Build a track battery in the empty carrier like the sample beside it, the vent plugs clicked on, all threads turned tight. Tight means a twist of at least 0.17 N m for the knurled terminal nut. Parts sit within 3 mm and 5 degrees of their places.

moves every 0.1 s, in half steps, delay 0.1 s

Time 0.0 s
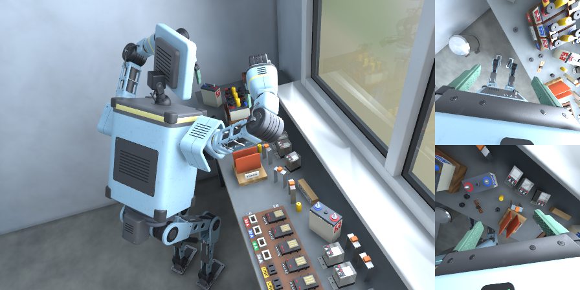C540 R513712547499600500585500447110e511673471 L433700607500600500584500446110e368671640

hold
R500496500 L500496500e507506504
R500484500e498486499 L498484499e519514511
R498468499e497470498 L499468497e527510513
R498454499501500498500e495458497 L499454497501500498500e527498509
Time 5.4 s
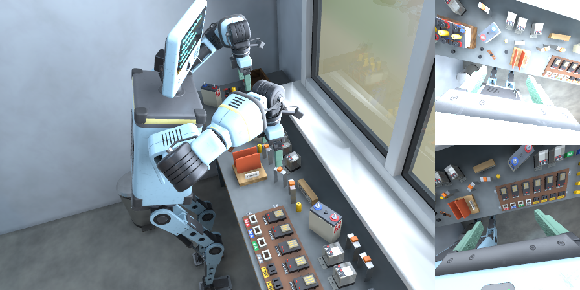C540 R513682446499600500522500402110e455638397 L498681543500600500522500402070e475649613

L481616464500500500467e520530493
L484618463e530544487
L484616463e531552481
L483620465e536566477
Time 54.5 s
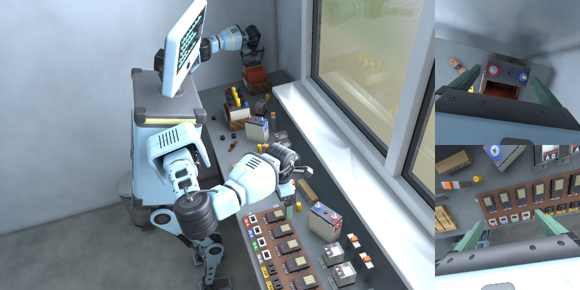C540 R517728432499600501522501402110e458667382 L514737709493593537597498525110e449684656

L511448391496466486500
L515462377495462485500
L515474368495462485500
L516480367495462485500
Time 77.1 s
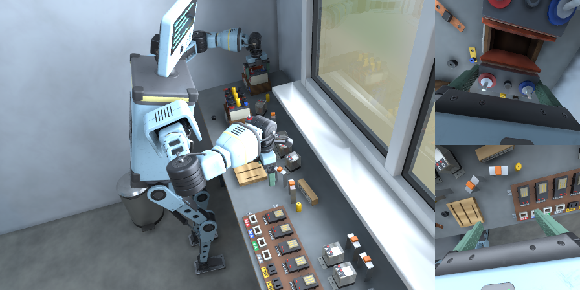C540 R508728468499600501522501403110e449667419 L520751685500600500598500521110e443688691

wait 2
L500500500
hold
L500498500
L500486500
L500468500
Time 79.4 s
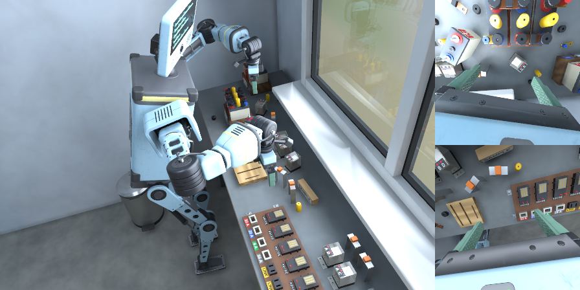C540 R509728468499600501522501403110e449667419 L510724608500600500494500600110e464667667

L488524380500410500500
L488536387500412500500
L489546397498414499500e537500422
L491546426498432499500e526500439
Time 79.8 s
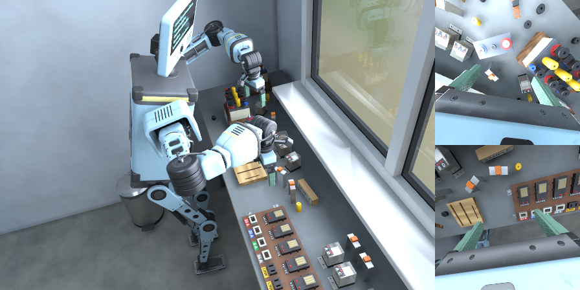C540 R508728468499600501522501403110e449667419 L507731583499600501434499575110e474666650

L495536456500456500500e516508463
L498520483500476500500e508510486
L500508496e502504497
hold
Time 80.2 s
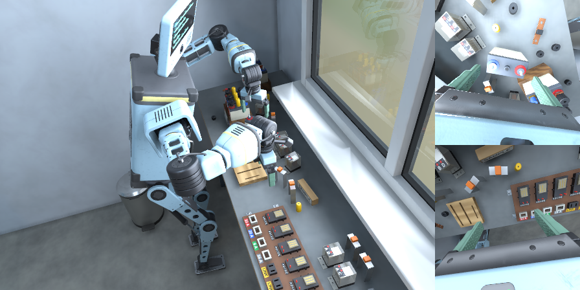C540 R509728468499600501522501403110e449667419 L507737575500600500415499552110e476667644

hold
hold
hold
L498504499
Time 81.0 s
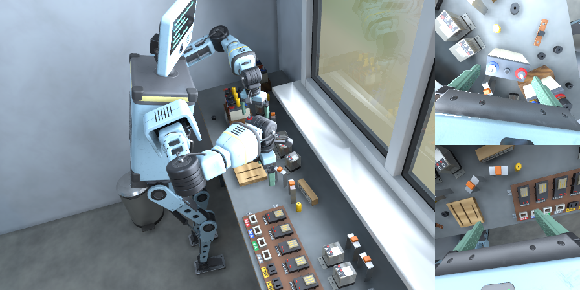C540 R508728468499600501522501403110e449667419 L506742574500600500415500553110e477669644

L500542500
L500542500
L500538500
L500528500
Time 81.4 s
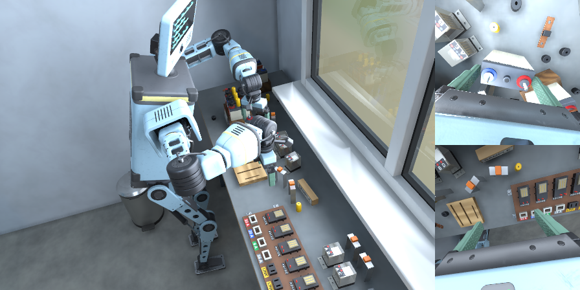C540 R508728468499600501522501403110e449667419 L506751575500600500415500553110e478674644

L500518500
hold
hold
L500500500500500500460
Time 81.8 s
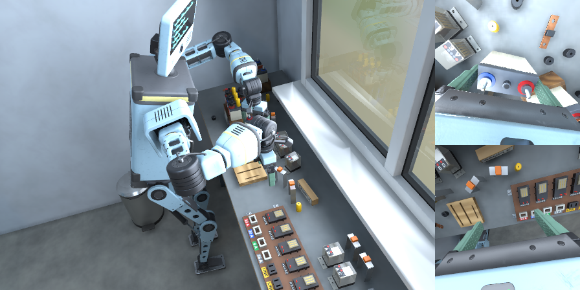C540 R508728468499600501522501403110e449667419 L506753575500600499415500552110e478676643

L500500500500500500460
L500500500500500500460
L500500500500500500490
L500500500500500500490
L500500500500500500490
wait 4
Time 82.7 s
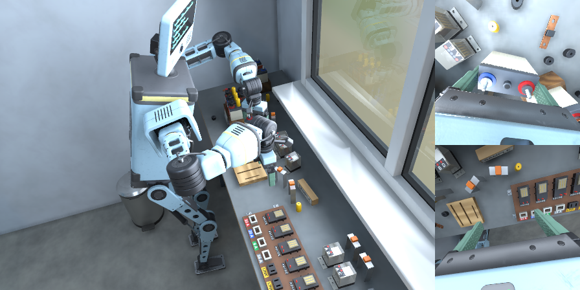C540 R508728468499600501522501403110e449667419 L506753574500600499415500552100e478676643

L500486500
L500468500
L501436498
L499410497
L498392499
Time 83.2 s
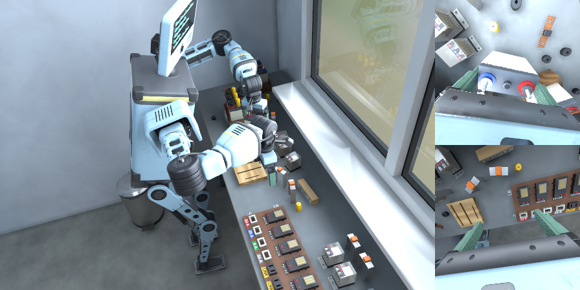C540 R509728468499600501522501403110e449667419 L506748575499600500415500553100e477673644

L500394500498502499500
L502394504498508499500
L502396513501518498500e479450509
L504394534501538498500e474458525
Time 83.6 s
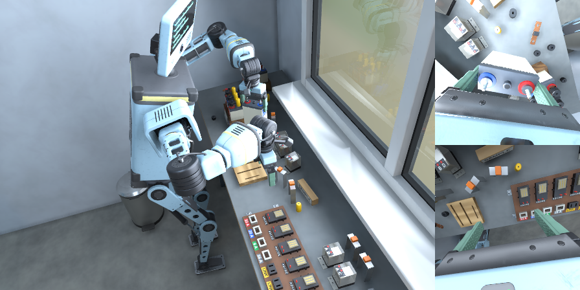C540 R509728468499600501522501403110e449667419 L506724575500600499417500556100e473660646

L503398559500558500500e471474543
L505412588500570500500e463486564
L508426608498576499500e458494573
L509446622500580500500e458510577
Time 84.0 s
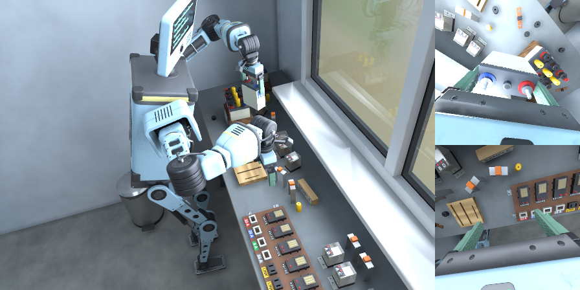C540 R509728468499600501522501403110e449667419 L507704590500600499450500587100e466657658

L509452625501580498500e456514574
L510464628501580498500e454516568
L509472629500580500500e455520562
L509480629500578500500e457522556
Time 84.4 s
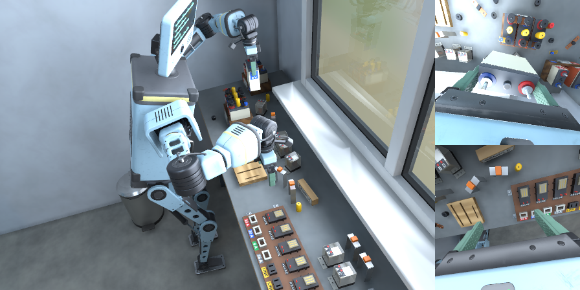C540 R509728468499600501522501403110e449668419 L510697614500600500501500600100e459660670

L510486628500576500500e458524550
L508490627500576500500e463520541
L508496627500578500500e463520537
L509502622501576498500e469520531
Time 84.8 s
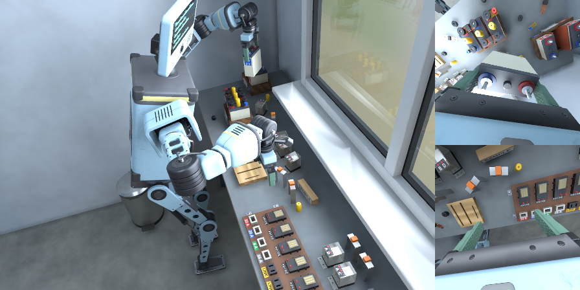C540 R509728468499600501522501403110e449667419 L512695645499600499561501579100e448666683

L510506621501572498500e472518525
L509514618502568501500e471502518
L509520622502562501500e479498513
L510532621500544500500e487510511
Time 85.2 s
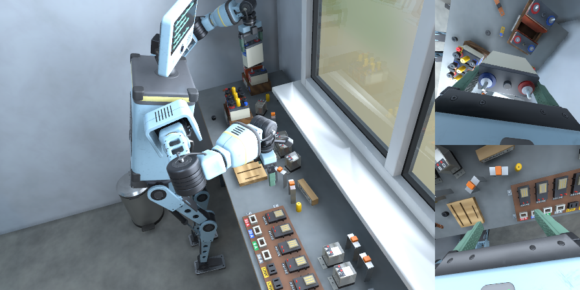C540 R509727468499600501522501403110e449667419 L514698672499600500593501537100e442668688

L509554613500524500500e494524510
L509568593e497534510
L506578566e495534509
L504570534e494526506
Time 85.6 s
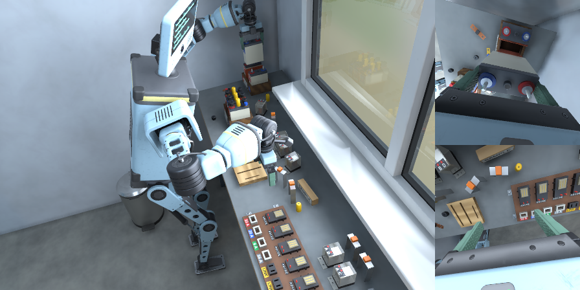C540 R509728468499600501522501403110e449668419 L516709693500600500598500521100e441673690

L502548513502502501500
L502520501
L500504496500500500500
hold
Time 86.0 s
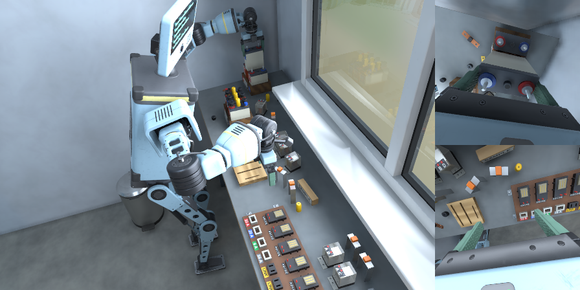C540 R509728468499600501522501403110e449667419 L517722698499600500598501520100e440678691

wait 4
L499490497
hold
L499490497
hold
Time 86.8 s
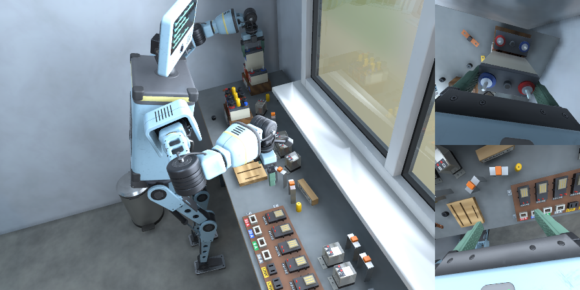C540 R509728468499600501522501403110e449667419 L517722698500600500598500521100e440678691

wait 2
L499494497
L499498497
L498508499
L498518499
L498532499
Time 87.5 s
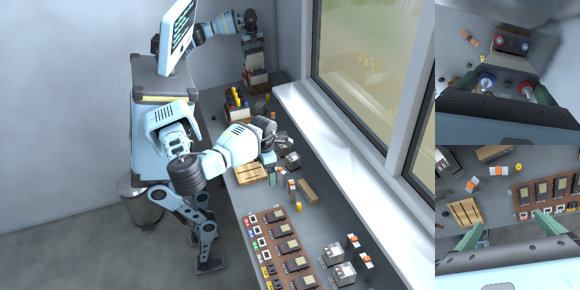C540 R509728468499600501522501403110e449667419 L517725698500600500598500521100e440679691

L498542499
L498548499
L498548499
L499546497
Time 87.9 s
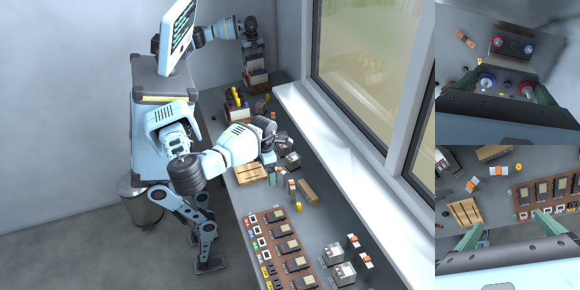C540 R509728468499600501522501403110e449668419 L517734698500600500598500521100e440683692

L499546497
L499544497
L499538497
L499522497
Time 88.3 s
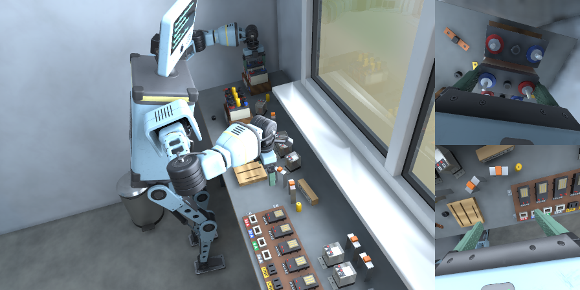C540 R509728468499600501522501403110e449668419 L517748698500600500598500521100e440689692

L499506497
hold
L498494499
hold
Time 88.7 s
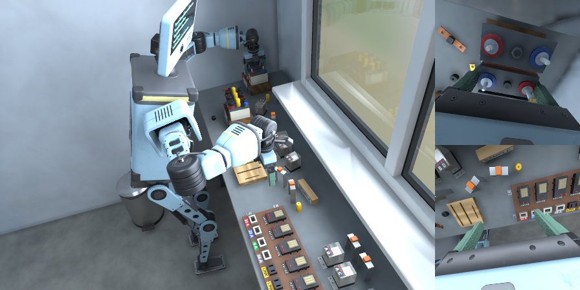C540 R509728468499600501522501403110e449667419 L517750698500600500598500521100e440690692

hold
L499502497500500500510
hold
hold
hold
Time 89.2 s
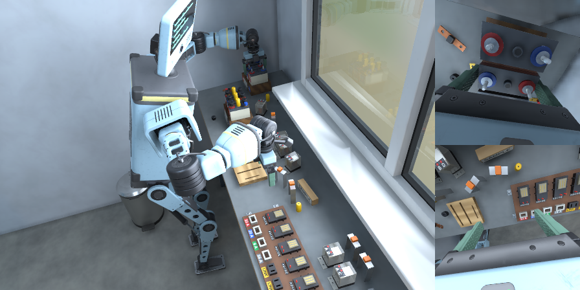C540 R508728468499600501522501403110e449667419 L517750697500600500598500521110e440690692

hold
L499500502
hold
hold
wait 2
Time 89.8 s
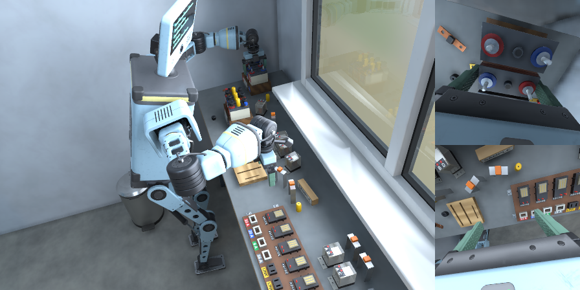C540 R508728468499600501522501403110e449668419 L517751698500600500598500521110e440690692

L499500502
L501500503
hold
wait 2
L500488500
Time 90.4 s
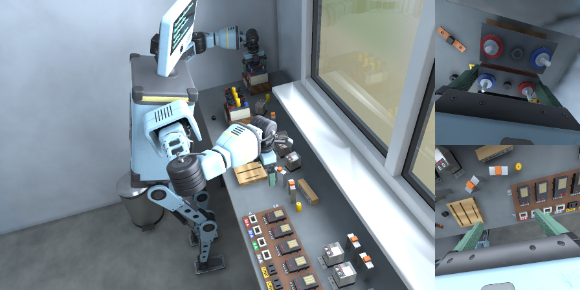C540 R509728468499600501522501403110e449668419 L517751698500600500598500521110e440690692

L498474499500502500500
L496452495500508500500
L488438489500520500500
L471436470500542500500e466470515
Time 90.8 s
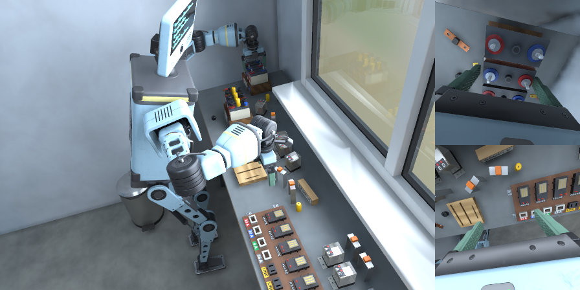C540 R509728468499600501522501403110e449667419 L516742697500600500599500514110e438687693

L454452448500562500500e456476521
L439486433500576500500e445494524
L433518427500584500460e443508523
L438552435499588502460e453518517
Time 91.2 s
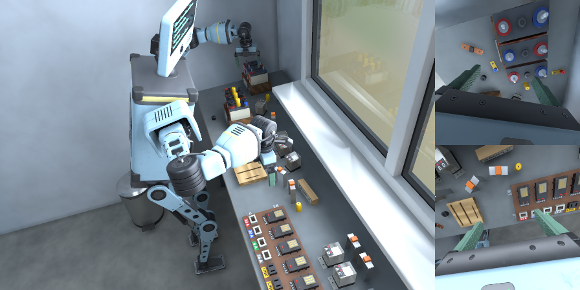C540 R508728468499600501522501403110e449668419 L505737686500600501595500468110e430684697

L449576444497588501460
L464590459497584501460
L476590473500576500460
L487568486500556500460
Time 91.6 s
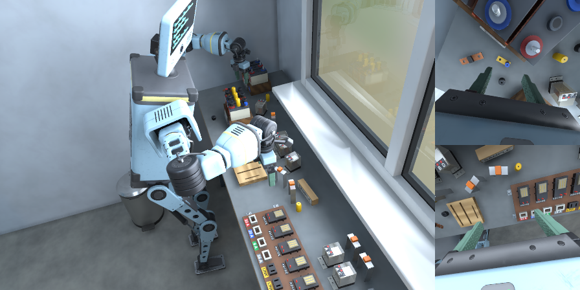C540 R508728468499600501522501403110e449668419 L495753675500600500557500418057e422689699

L492544493500534500500
L498520496500516500500
L500506500
L502500501
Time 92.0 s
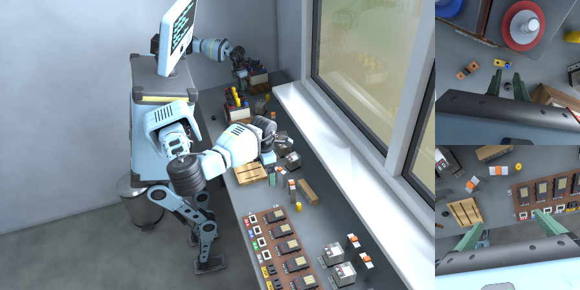C540 R508728468499600501522501403110e449668419 L494761674500600500537500407024e422692699

hold
hold
L500506500
L502516501
L502532501
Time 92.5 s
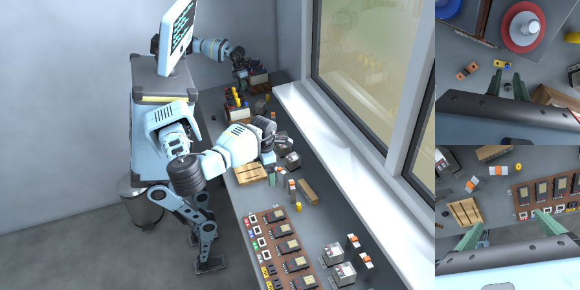C540 R508728468499600501522501403110e449668419 L494763674500600500538500407024e423693699

L502542501499500502500
L502542501
L502536501
L500526500
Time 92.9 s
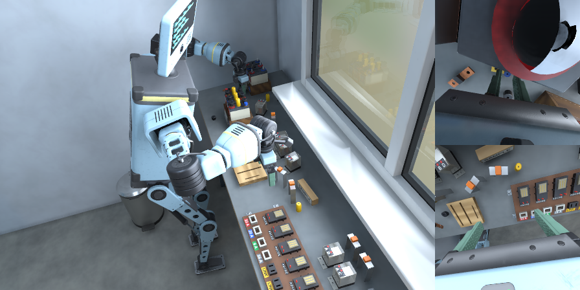C540 R509728468499600501522501403110e449668419 L495771674500600499538499407024e424696699

L499516502e503498499
L500506500
hold
hold
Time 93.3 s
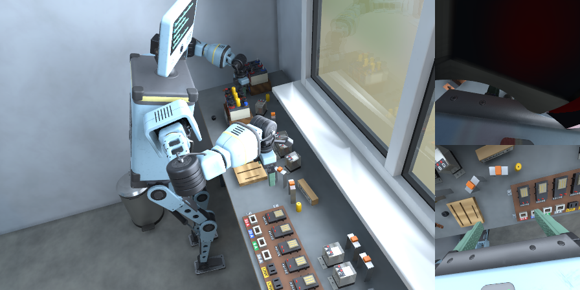C540 R508728468499600501522501403110e449668419 L495773674500600499538499407024e425696698

L500500500500500500476
hold
hold
hold
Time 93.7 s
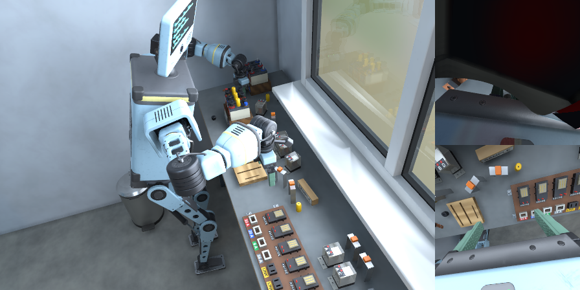C540 R508728468499600501522501403110e449668419 L495773674500600499538499407014e425696698

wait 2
L500486500
L500468500
L502438501
L504412500500502500500
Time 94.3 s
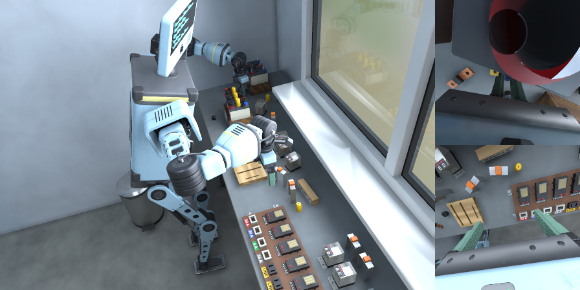C540 R509728468499600501522501403110e449668419 L495767674500600499538500407014e424694699

L512388500500506500500
L521378503499510502500
L537380507499510502500e528458491
L555390508500510500500e547456483
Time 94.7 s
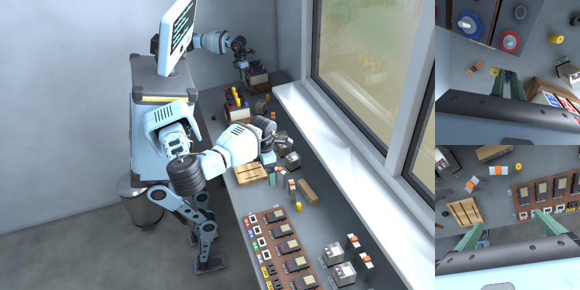C540 R508728468499600501522501403110e449668419 L499741675500600499532499405014e426686698

L578408512500510500500
L597432516500510500500
L605474518502510501500
L600506518503510499500
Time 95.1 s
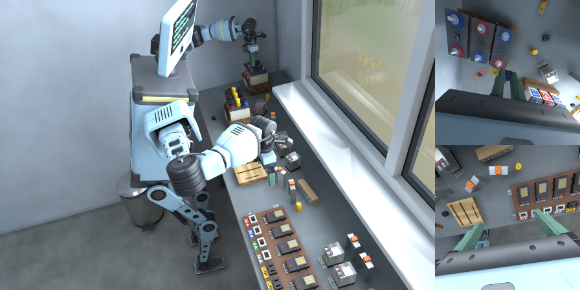C540 R508728468499600501522501403110e449668419 L519727678499600499525499403014e443680690

L573526514
L542530508501504498500
L518520505
hold
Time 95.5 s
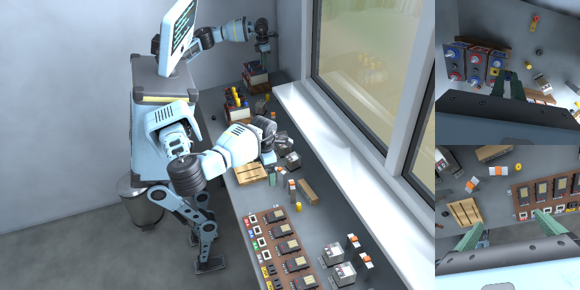C540 R509728468499600501522501403110e449668419 L529731680499600499521499402014e452682683

hold
hold
L500502500
hold
hold
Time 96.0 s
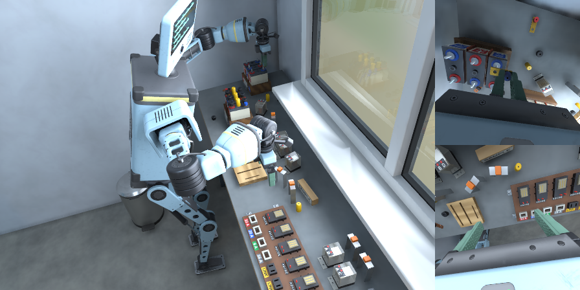C540 R508728468499600501522501403110e449668419 L530732680499600499521499402014e453682683

hold
L500502500
L500508500
L498516499501500498500
L498520499501502498500
L500524500
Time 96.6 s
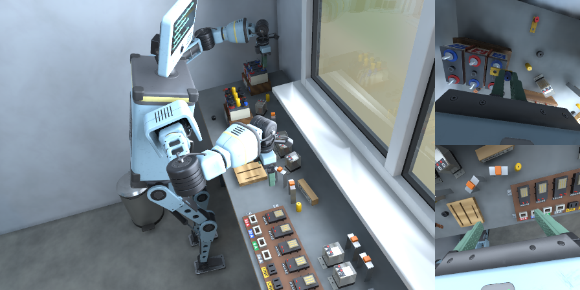C540 R509728468499600501522501403110e449668419 L529734680500600500521500402014e452683684

L500526500
L500520500
L500512500
hold
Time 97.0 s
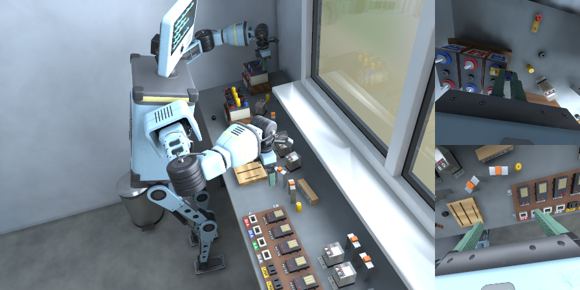C540 R509728468499600501522501403110e449668419 L530739680500600500520500402014e452685684

L500502500
hold
hold
L500502500500500500510
L500502500500500500508
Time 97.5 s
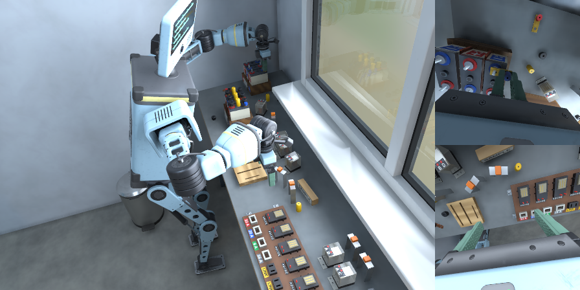C540 R508728468499600501522501403110e449668419 L529739680500600500520500402015e452685684

hold
hold
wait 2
L503488499501498498500
L508476498502498497500
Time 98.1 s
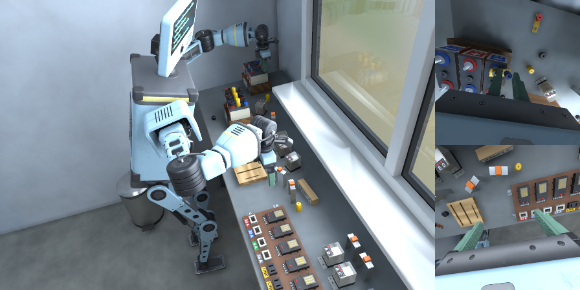C540 R508728468499600501522501403110e449668419 L529739680500600500520500402022e452685684

L532468493506494490500
L558472487511488481503
L585498479514482471500
L603530476517480466500
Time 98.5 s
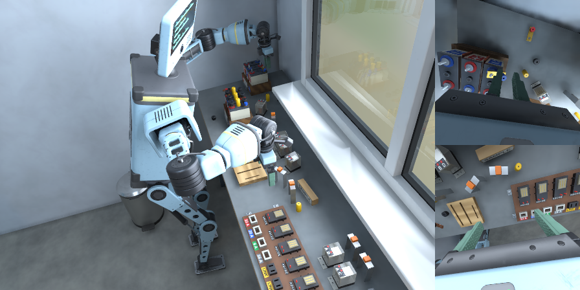C540 R508728468499600501522501403110e449668419 L538733678511599506527503404025e457683680

L606560475516478463500e544526456
L600576478516478461500
L581586484514480460500
L560590488512482463500
